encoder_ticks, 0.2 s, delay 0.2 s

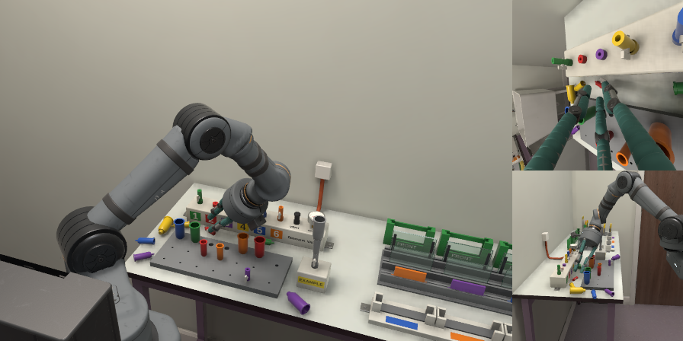R joints -42 81 47 96 28 72 53, 575 29 868, 29 61 -74, 62 -71 -34, 26. Torso joints 701. Base. Camera -390 -394 1641, 82 27 -50, 32 -95 2
1571,2971,2579,3135,2372,2862,2656,26,701,0,0,2048

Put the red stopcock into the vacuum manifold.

1558,2970,2619,3132,2410,2823,2642,26,701,0,0,2048
